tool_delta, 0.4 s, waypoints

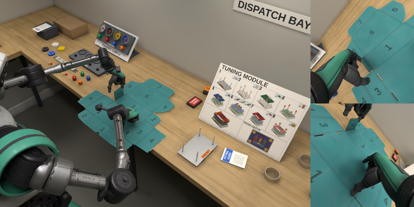R -139 991 917, 0 100 2, 36 -2 93, 71, tips 17 -16 122, 16 97 126, 6 44 74, -10 40 66, -22 39 60. L -216 941 1127, -26 94 -22, -71 -34 -62, 40, tips 15 -9 124, 14 -84 126, 6 -43 74, -10 -41 66, -22 -39 60. Base. Camera 1886, 0 68 73, 100 0 0

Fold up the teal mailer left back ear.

R497498509503500501484t497504501i499498500m500500500r500500501l500500500 L547490512499501500499t500500500i501502499m500500500l501500499 B500500500
